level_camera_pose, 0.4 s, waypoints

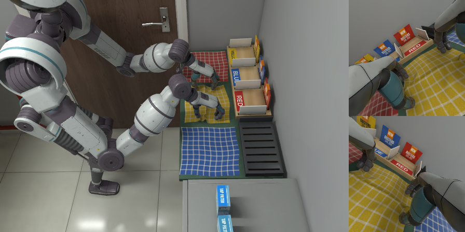R 71 1097 873, 1 100 0, 100 -1 -4, 63, tips 21 16 153, 30 100 154, 6 100 154. L 68 1097 1062, 1 100 0, -100 1 3, 64, tips 21 -16 153, 30 -100 155, 6 -100 155. Base. Camera 1125, -6 78 62, 100 8 0
R518774468501600500600499496063t500500500i500500500m500500500 L517774515501600500400501503064t500500500i500500500m500500500 B500500500

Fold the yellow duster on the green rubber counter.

R518775468501600500600499496064 L517775515501600500400501503064t500499500
